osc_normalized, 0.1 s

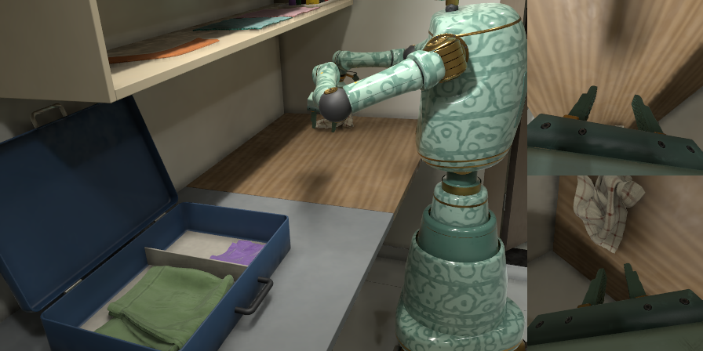R 581 -404 142, 41 -19 -89, -65 63 -43, 31. L 460 57 183, 17 -31 -93, 99 2 17, 60. Base. Camera -53 1706 748, 39 -83 -39, -92 -38 -9

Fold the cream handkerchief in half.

[0.018, -0.005, -0.020, -0.051, 0.024, 0.102, 0.44, 0.000, 0.000, 0.000, 0.000, 0.000, 0.000, -0.09, 0.000, 0.000, 0.000]
